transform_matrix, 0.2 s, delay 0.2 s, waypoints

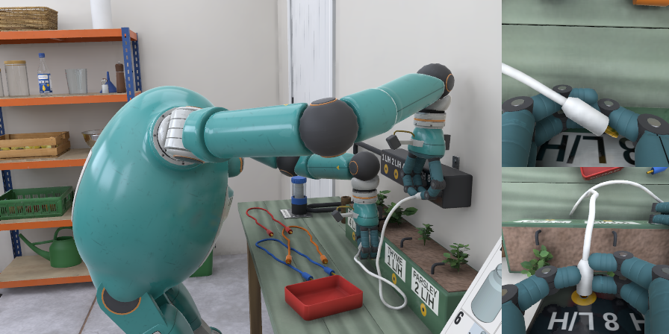R 522 -320 227, -6 0 -100, -7 100 0, 6, tips 0 -12 128, 12 10 132, -12 11 130. L 474 -133 25, 1 -3 -100, 3 100 -3, 0, tips 0 -2 124, 12 2 128, -12 1 127. Base. Camera 86 -1211 497, 10 97 -20, 99 -11 -3
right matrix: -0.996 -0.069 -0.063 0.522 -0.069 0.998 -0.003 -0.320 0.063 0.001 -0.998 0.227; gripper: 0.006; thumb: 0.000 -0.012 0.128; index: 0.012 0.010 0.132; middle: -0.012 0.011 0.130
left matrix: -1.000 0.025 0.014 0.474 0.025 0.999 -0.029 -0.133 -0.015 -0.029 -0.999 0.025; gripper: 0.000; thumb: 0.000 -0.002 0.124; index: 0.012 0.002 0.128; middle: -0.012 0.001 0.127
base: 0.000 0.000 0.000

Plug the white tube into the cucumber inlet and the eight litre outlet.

right matrix: -0.996 -0.062 -0.060 0.526 -0.062 0.998 0.002 -0.321 0.060 0.005 -0.998 0.225; gripper: 0.000; thumb: 0.000 0.009 0.112; index: 0.012 -0.011 0.116; middle: -0.012 -0.009 0.118
left matrix: -1.000 0.015 0.007 0.477 0.015 1.000 -0.026 -0.131 -0.008 -0.026 -1.000 0.023; thumb: 0.000 -0.017 0.112; index: 0.012 0.018 0.117; middle: -0.012 0.017 0.117
